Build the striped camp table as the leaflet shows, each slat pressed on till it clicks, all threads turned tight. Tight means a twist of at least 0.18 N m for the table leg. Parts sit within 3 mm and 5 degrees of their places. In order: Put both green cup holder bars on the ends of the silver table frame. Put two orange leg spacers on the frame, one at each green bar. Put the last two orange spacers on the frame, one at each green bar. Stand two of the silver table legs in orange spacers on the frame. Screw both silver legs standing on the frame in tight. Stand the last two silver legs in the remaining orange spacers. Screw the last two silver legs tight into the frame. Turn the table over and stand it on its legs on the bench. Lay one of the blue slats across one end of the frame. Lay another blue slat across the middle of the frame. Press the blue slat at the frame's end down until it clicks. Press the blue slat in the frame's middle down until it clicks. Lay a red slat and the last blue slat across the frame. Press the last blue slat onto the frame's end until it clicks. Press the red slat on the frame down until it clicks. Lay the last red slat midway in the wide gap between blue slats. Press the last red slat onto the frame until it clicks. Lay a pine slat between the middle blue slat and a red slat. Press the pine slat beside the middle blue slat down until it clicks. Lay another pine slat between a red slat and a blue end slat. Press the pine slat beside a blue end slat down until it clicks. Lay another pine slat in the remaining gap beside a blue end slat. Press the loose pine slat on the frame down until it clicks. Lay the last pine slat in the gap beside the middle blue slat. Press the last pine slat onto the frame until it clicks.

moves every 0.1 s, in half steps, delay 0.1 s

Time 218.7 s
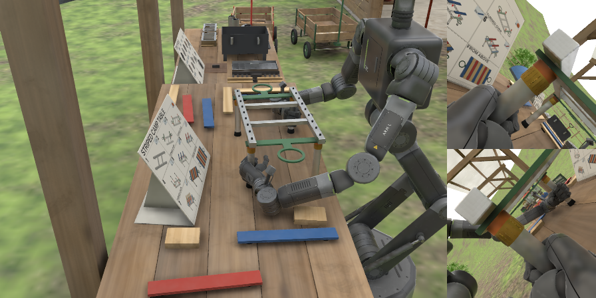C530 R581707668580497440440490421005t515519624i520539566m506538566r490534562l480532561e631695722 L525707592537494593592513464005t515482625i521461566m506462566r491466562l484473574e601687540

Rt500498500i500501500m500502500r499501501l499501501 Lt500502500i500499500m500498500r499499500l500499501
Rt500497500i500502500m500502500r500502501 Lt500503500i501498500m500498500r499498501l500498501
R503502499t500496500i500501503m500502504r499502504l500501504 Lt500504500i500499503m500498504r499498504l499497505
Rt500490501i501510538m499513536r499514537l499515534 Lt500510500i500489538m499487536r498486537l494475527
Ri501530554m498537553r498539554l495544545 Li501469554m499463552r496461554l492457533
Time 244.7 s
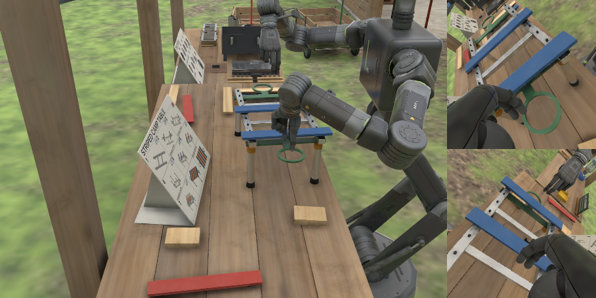C530 R543648659499599510504510401059t515510624i523584626m506584625r490541565l478539560e577642725 L544667547500599489503489401059t515490625i524417626m507416626r490460566l479461559e605643493

R501498494 B507551447
B508555441
B509557438
B508556440
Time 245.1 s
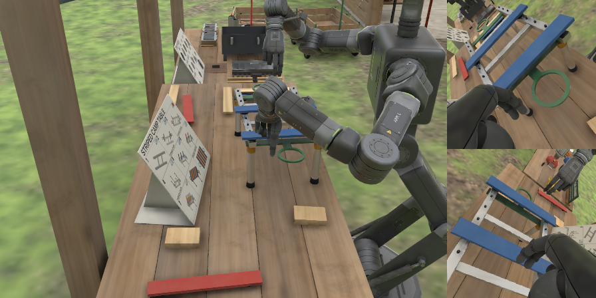C530 R546648651501599511488511401059t515510624i523584626m506584625r490541565l478539560e590642713 L529668540498599490487489401059t515490625i524417626m507416626r490460566l479461559e581643480

B508555442
B507549447
B506542455
B504533464
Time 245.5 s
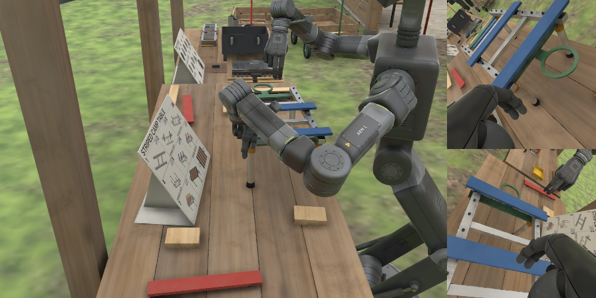C530 R548648643503599510471511405059t515510624i523584626m506584625r490541565l478539560e602642697 L511668538497599490470490405059t515490625i524417626m507416626r490460566l479461559e552643469

B503524475
B502514486
hold
hold
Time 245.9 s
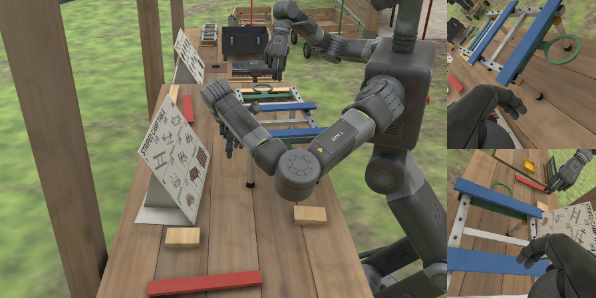C530 R548648641504599510463511408059t515510624i523584626m506584625r490541565l478539560e607642689 L503668538496599490462489408059t515490625i524417626m507416626r490460566l479461559e537643466

hold
hold
hold
hold
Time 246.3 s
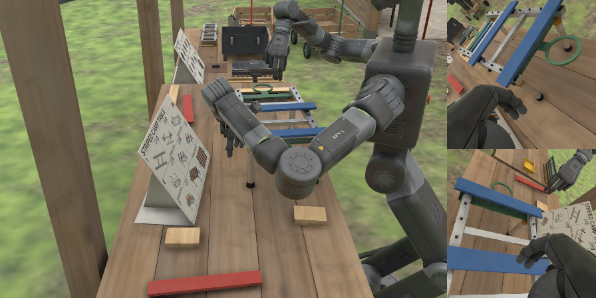C530 R548648641504599510463510408059t515510624i523584626m506584625r490541565l478539560e607642689 L503668539496599490462489408059t515490625i524417626m507416626r490460566l479461559e538643466

R502508501e498514499 L502508501e498518503
R503524502e495536497 L503524502e498542508
R503542502e493554496 L505540503e497560510
R503550502e494558499 L503546502e498564508
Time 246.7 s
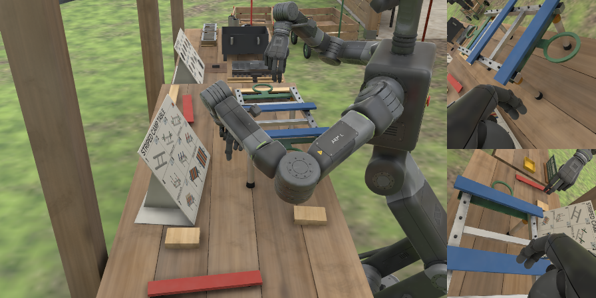C530 R548651641504599510463510408059t515510624i523584626m506584625r490541565l478539560e606645689 L503671538496599490462489408059t515490625i524417626m507416626r490460566l479461559e538647467

R502550501e494558499 L502548501e496562507
R502542501e491552499 L502542501e496556507
R504526500e488540500 L502528501e494548506
Re490524501 Le492534507
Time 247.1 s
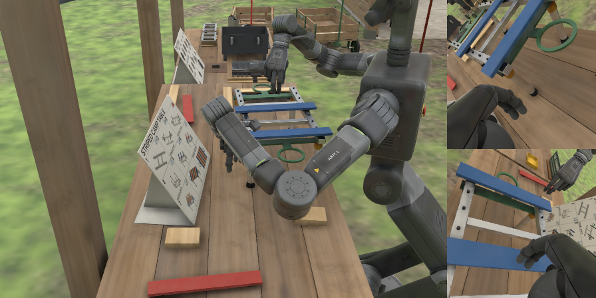C530 R548662641504599510463511408059t515510624i523584626m506584625r490541565l478539560e605658689 L503681538496599490462489408059t515490625i524417626m507416626r490460566l479461559e537660468

L504496500
hold
hold
hold
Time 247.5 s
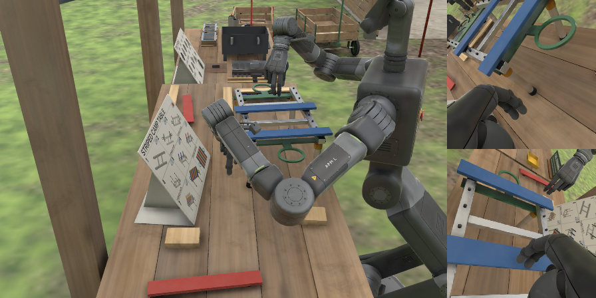C530 R548662641504599510463511408059t515510624i523584626m506584625r490541565l478539560e603661689 L503682538496599490462489408059t515490625i524417626m507416626r490460566l479461559e536664469

R501488510500512500500e512482511 L499498495
R501474526499524502500e527466525 L494498483499500502500
R506468559501542503500e546466533 L487506458498500503500
R508474587500560504500 L481518436497500505500
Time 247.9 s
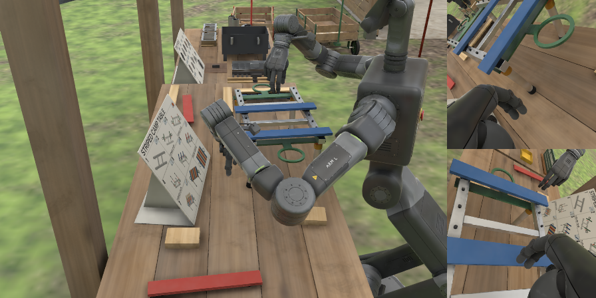C530 R548660643504599510455510411059t515510624i523584626m506584625r490541565l478539560e606657691 L502683536495599490462489408059t515490625i524417626m507416626r490460566l479461559e537664468

R508492611501568505500 L478530421497498505500
R508514627501570505500 L475540414499494506500
R506532630501568505500 L475542414500490504500
R506540630501570505500 L477542415501486503500
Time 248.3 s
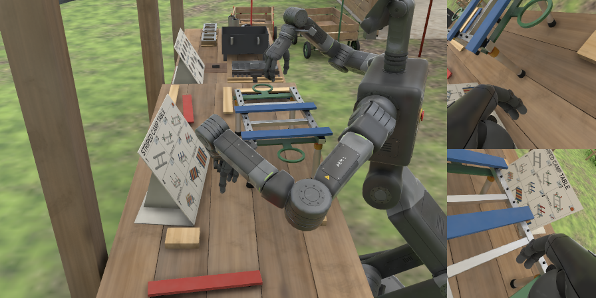C530 R549659666505600508419509442059t515510624i523584626m506584625r490541565l478539560e622655698 L497689520492599489465487407059t515490625i524417626m507416626r490460566l479461559e545659458

R504548629502568504500 L478542421502482504500
R505550625502566504500 L481538425505482503500
R504554627501568505500 L481536425503482502500
R505556625501568505500 L481536429504482500500
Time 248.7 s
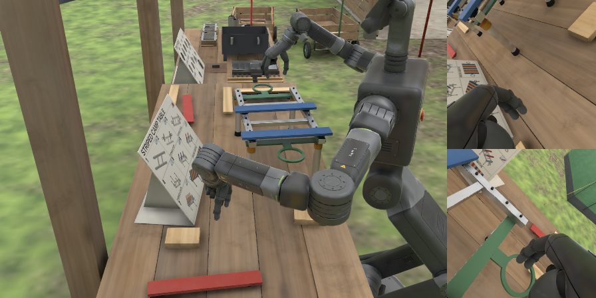C530 R550668694506600505401506490059t515510624i523584626m506584625r490541565l478539560e638656701 L492698503491599490476488404059t515490625i524417626m507416626r490460566l479461559e554644449

R503560624502566504500 L482534430504482500500
R500562620502566504500 L482532430504484500500
R500564617501566505500 L484532431505484499500
R499566615501566505500 L487532435506484497500
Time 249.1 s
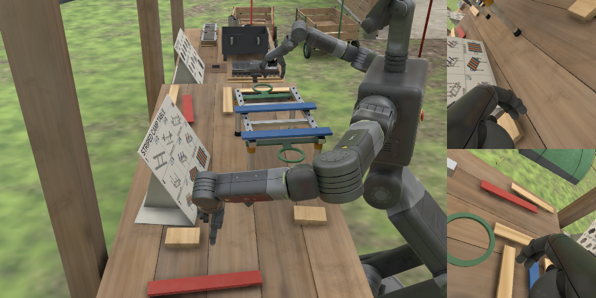C530 R551681721505600503408503540059t515510624i523584626m506584625r490541565l478539560e644659700 L488706487492599492489492401059t515490625i524417626m507416626r490460566l479461559e556633449

R497572614502568504500 L487530437507486495500
R496578611502568504500 L485530441507486495500
R495586605502570504500 L484532443506486494500
R495592596502570504500 L487530446505486496500
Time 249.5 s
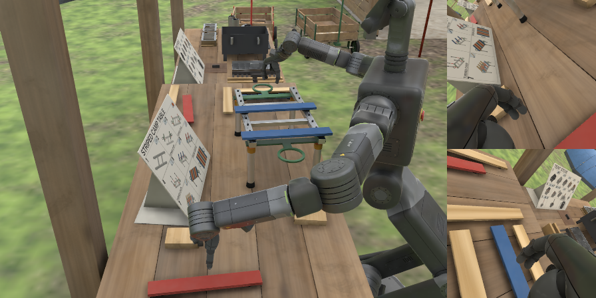C530 R551696745503600502439500579059t515510624i523584626m506584625r490541565l478539560e637664699 L485713473496600498501498400059t515490625i524417626m507416626r490460566l479461559e555640448

R494592575502564504500 L490528457505488496500
R495588557502558504500 L493524468505490496500
R496566532502544504500 L497518482502492497500
R496538511502526501500 L499508490
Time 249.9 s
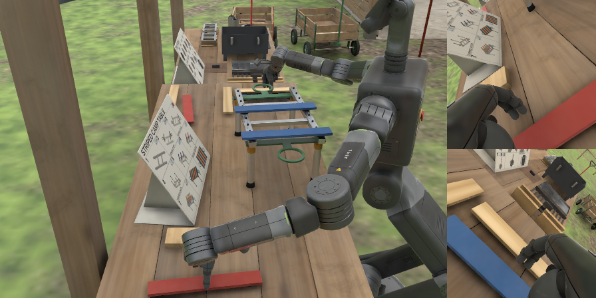C530 R550715763501600501483499599058t515510624i523584626m506584625r490541565l478539560e620669694 L482720464499600502510502401059t515490625i524417626m507416626r490460566l479461559e554652450

R498518503502512501500 L502502497
R500510500
hold
R500502500 L502498501
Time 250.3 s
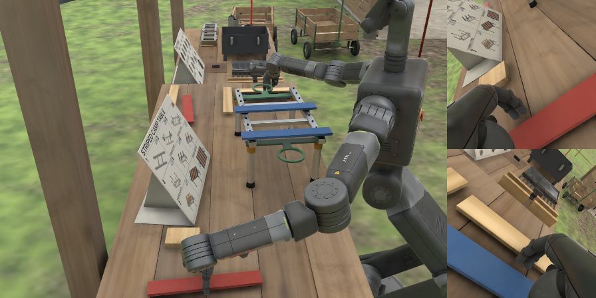C530 R550721765500600502495498600058t515510624i523584626m506584625r490541565l478539560e614669691 L482721462500600502512502401059t515490625i524417626m507416626r490460566l479461559e553653451

hold
hold
hold
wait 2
L500496500
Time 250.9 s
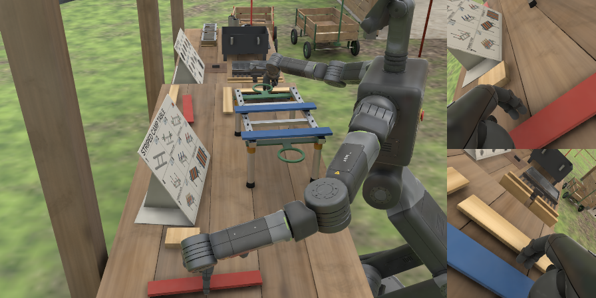C530 R549721765500600502495498600058t515510624i523584626m506584625r490541565l478539560e614669691 L482721462500600502512502401059t515490625i524417626m507416626r490460566l479461559e553654451

hold
hold
hold
R499512502t500506500i500496499m500494500 L503510502502498501500t500495500i500505500m500506500
R499522502t500511500i500490499m500489500 L503522502t500489500i500511500m500511500
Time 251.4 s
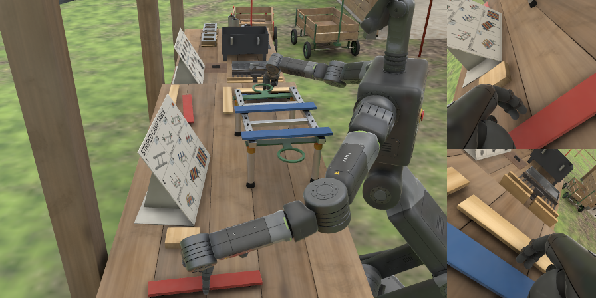C530 R549721765500600502495498600058t515510624i523584626m506584625r490541565l478539560e614669691 L482721462500600502512502401059t515490625i524417626m507416626r490460566l479461559e553654451

R500516500t500512500i500489500m500488500 L503518499t500489500i500512500m500512500
Rt500507500m500496500 Lt500489500i500506500m500506500
Rt500503499i500501500m500499499l500500499 L502498501t500499499i499502499m500502499
Rt501510498i500498499m500496498r500500497l501500498 Lt500492498i499504499m499504498r500500498l500500499
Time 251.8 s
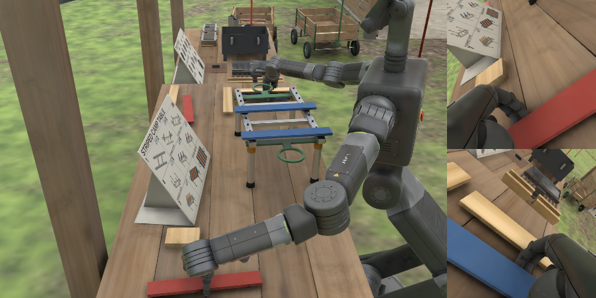C530 R549724765500600502495498600042t515518625i523575626m506575626r490541565l478539560e613670690 L482724462500600503513503401042t515482625i524426626m507426626r490460566l479461559e553656452

Rt501516497i499495499m500493498l501500497 L502498501t501485497i499508498m499507497r500500497l500500497
Rt501514497i499494499m500493498r500500497 Lt501483497m500507498
Rt501516497i499491499m500490498r500500497l501501497 Lt502482497i499509499m500509498r500500497l501500497
R502498501 Lr500500497
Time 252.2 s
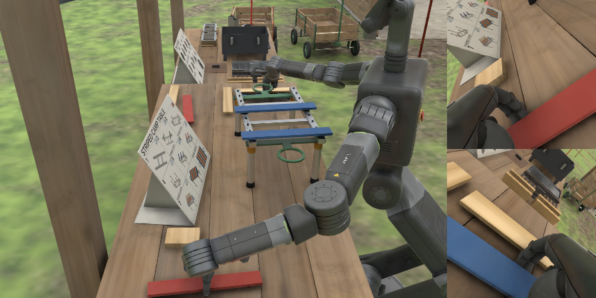C530 R549724765500600502495498600040t515520624i523575625m506575625r490541562l479539557e613670690 L482725462500600503513503401040t515482624i524427625m506426625r490460563l479460557e553656452

R502490501r500500497l500500498 L502490501l501499498
R501480498r500500497l500500498 L502480501r500500497l500500498
R495458485 L502460501
R485442466t501517497r500501498l500501498 L502444501t501482497r500499497l500500498
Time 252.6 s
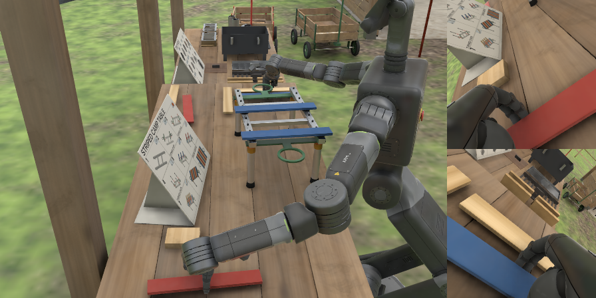C530 R549722765500600502495498600040t515520624i523575625m507574625r490541559l479540554e613670691 L482722463500600503513503401040t515482624i523427626m506427625r490460560l479460554e553654451

R471440435 L503440499
R460452413498500499500 L503450499
R464468422r499501498l500501499e495502497 L503464499r500499498l500499499
R475482447 L502476501
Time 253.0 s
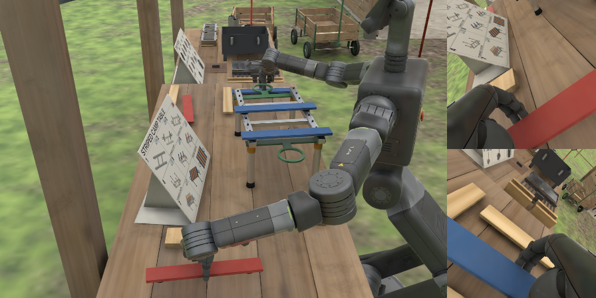C530 R542710750500600502495498600040t515519624i523574625m507574625r490541557l479540552e616670691 L482711462500600502513502401040t515482624i523427626m506427625r490459557l479460552e554646449

R489492475
Lr499498499l500499499
hold
L502496501
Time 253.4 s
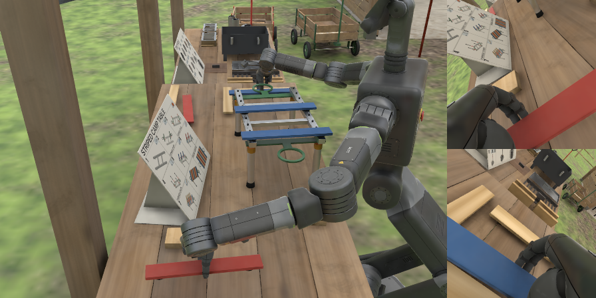C530 R539709745500600502495498600040t515519624i523574625m507574625r490542556l478541551e615670691 L482709462500600503513503401040t515482625i523427626m506427625r490457556l478458551e555644449

hold
B500499500
B501494504
B504486510
B506476518
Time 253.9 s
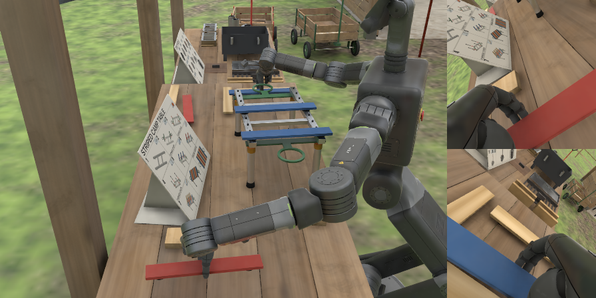C530 R539709745500600502495498600040t515519624i523574625m507574625r490542556l478541551e614670692 L483710462500600503513503401040t515482625i523427626m506427625r490457556l478458551e555644450

B509466524
Lt500483496m500508498 B511457530
B513450535
B515445540
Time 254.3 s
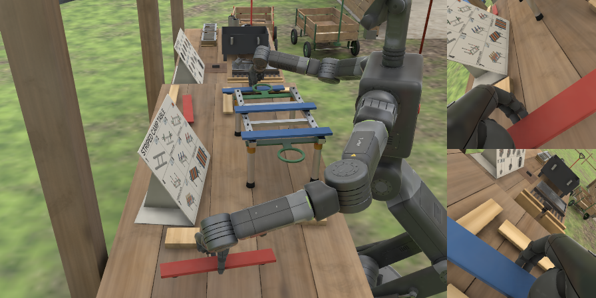C530 R529709753500600502488498599040t515519624i523574625m507574625r490542556l478541551e608670705 L493709467500600503520503402040t515482624i523427626m506427625r490457556l478458551e567643459

B517440543
B517437545
B517436546
B518436547
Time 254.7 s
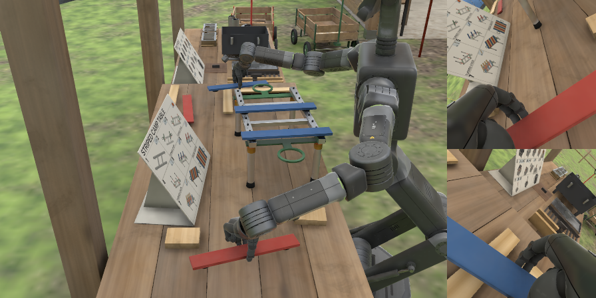C530 R511709766500600502475498597040t515519624i523574625m507574625r490542556l478541551e595670728 L511709478499600503532503405040t514482624i523427626m507426625r490457556l478458551e585644479

B518438545
B516442542
B514446539
B513452534
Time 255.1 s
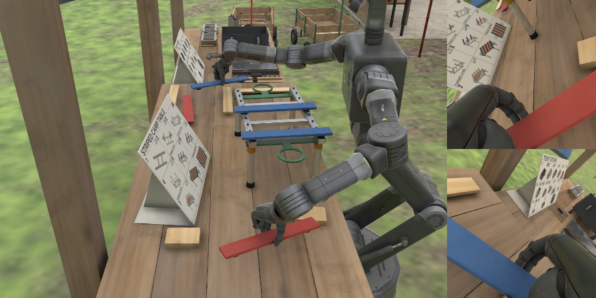C530 R489709777500600501462499593040t515519624i523574625m507574625r490542556l478541551e578670750 L529709491499600502545503411040t514482624i523427626m507426625r490457556l478458551e602644502

B511461528
B508470522
B505479515
B502489508
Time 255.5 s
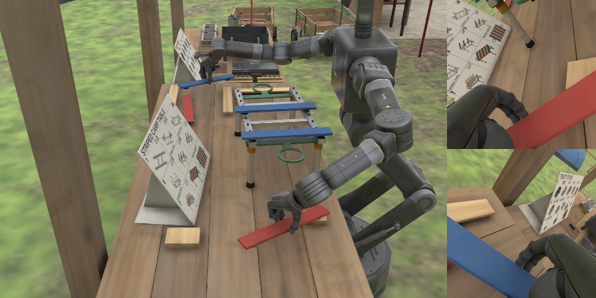C530 R473710782500600501454499589040t515519624i523574625m507574625r490542556l478541551e565670764 L540709502499600502553502415040t514482624i523427626m507426625r490457556l478458551e611644519

hold
hold
hold
hold
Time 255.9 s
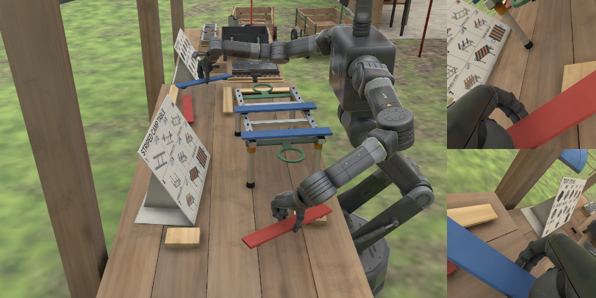C530 R472709782499600502453498588040t515519624i523574625m507574625r490542556l478541551e563670766 L542709502499600502554503416040t514482624i523427626m507426625r490457556l478458551e613644522

hold
hold
Lt502483497i500509498
hold
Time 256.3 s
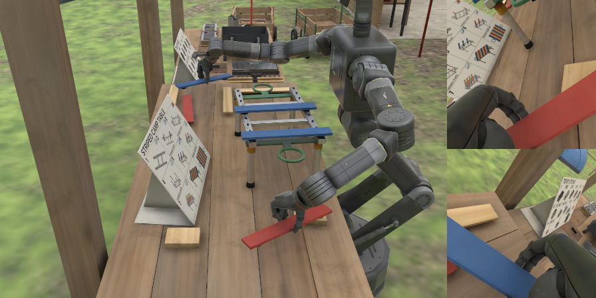C530 R471709782500600502453498588040t515519624i523574625m507574625r490542556l478541551e563670766 L541709503499600502554503416040t514482624i523427626m507426625r490457556l478458551e613644522

hold
R506486494500490500500
R513472482500476500500
R525456461500458500500
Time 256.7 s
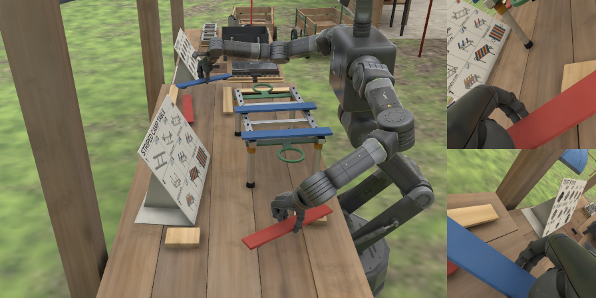C530 R472708781499600502450498587040t515519624i523574625m507574625r490542556l478541551e563670766 L541709502499600502554503416040t515482624i524427625m507427625r490457556l478458551e613644522

R538444439500444500500
R547438421497436501500
R554440409498430499500
R557444401498428499500
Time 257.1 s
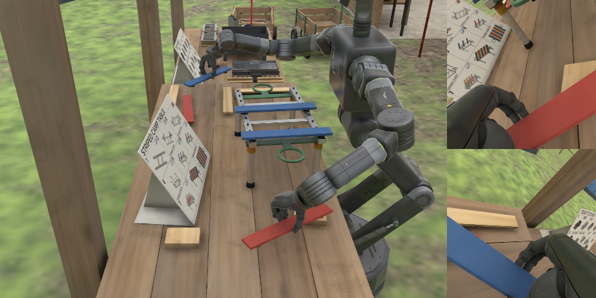C530 R479697769498600501421498562040t515519624i523574625m507574625r490542556l478541551e573670775 L542709503499600502554503416040t515482624i524427625m507427625r490457556l478458551e613644522

R559446398498428499500e533480531
R560448399498430499500e525476526
R560450399498430499500e514482515
R564450396498428499500
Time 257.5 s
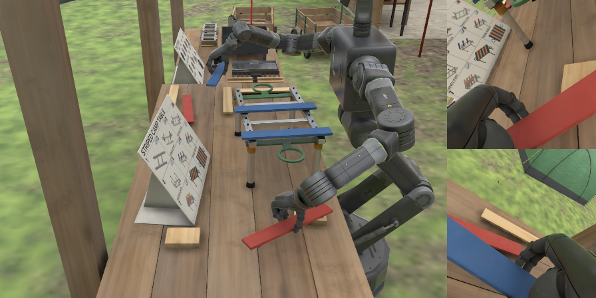C530 R491686747498600501401498514040t515519624i523574625m507574625r490542556l478541551e580666782 L542709502499600502554503416040t515482624i524427625m507427625r490457556l478458551e613644522

R564452396498428499500
R564452396498428499500 Lt503483497
R567454395498428499500
R569458396498430499500
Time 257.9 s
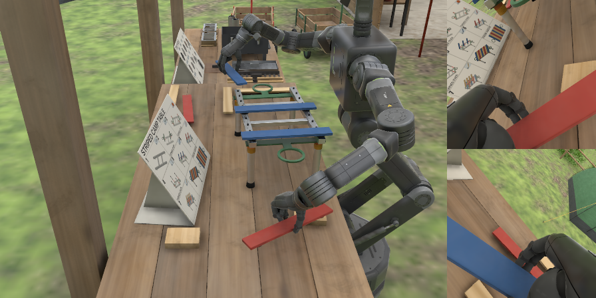C530 R505676724498600500408498461040t515519624i523574625m507574625r490542556l478541551e579664782 L542709502499600502554503416040t515482624i524427625m507427625r490457556l478458551e613644522

R570460397498428499500
R571464400498428499500
R571470400497430498500
R571480405499430497500
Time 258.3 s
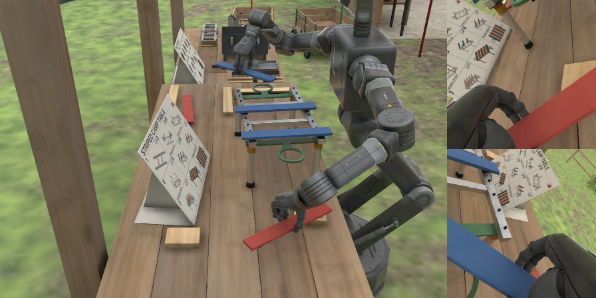C530 R520668702498600499440498420040t515519624i523574625m507574625r490542556l478541551e570663776 L542709502499600502554503416040t516482624i524427625m507427625r490457556l478458551e613644522

R571492409498430499500
R560510424498436499500
R548526444498444499500
R530526469498460499500
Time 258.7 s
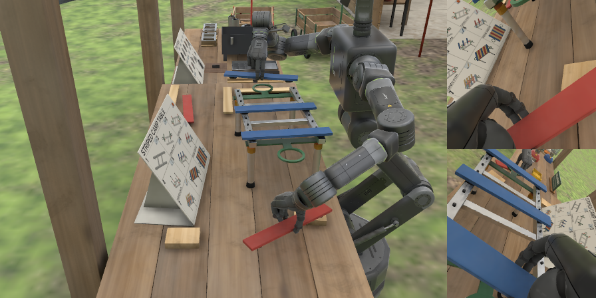C530 R535667682499600498487498401040t515519624i523574625m507574625r490542556l478541551e559666764 L542709502499600502554503416040t516482624i524427625m507427625r490457556l478458551e613644522

R514518487498476499500
R505510496
R501504498500496500500
R502502501
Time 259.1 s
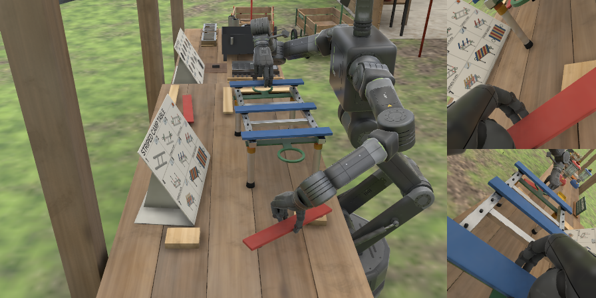C530 R539671677500600498508498400040t515519624i523574625m507574625r490542556l478541551e557669760 L541709502499600502554503416040t516482624i524427625m507427625r490457556l478458551e613644522

Lt500482497
hold
hold
R498500503498502499500
